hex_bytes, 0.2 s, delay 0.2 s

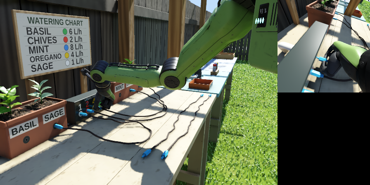R -181 344 931, -37 93 -3, 47 21 86, 0, tips 17 37 104, 18 58 107, 6 45 63, -10 43 56. Base. Camera 370, 0 26 96, 100 0 0

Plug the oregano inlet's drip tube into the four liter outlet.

8027FA7FE8067FA808FFF80D7FD80F800800800800800800800800800800800800
